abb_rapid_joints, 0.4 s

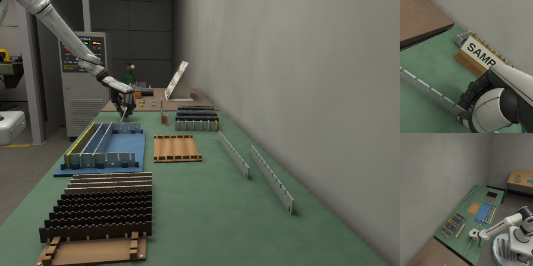R joints -26 20 119 -80 27 94, 618 199 36, 5 -1 -100, 98 -17 5, 0, tips 22 56 176, 34 77 178, 9 77 178, -14 57 86, -29 56 77. Torso joints 524. Base. Camera 476 -1306 344, 33 91 -26, 94 -34 2
MoveAbsJ [-26.2,19.9,118.9,-79.7,26.8,94.0], vmax, fine, tool0;
g_MoveTo 0.0;
Set_thumb [21.6,56.5,175.9];
Set_index [33.5,76.7,177.6];
Set_middle [8.7,76.7,177.6];
Set_ring [-13.5,57.4,85.9];
Set_little [-29.4,56.5,77.4];
Set_torso [523.8];
Set_base [0.0,0.0,0.0];

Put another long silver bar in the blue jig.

MoveAbsJ [-26.4,14.7,120.8,-74.5,28.2,87.7], vmax, fine, tool0;
Set_thumb [23.6,71.8,170.6];
Set_index [32.0,69.8,174.9];
Set_middle [8.1,68.9,173.9];
Set_ring [-14.1,58.9,80.5];
Set_little [-30.1,58.4,72.5];
Set_base [-0.1,-0.1,0.0];
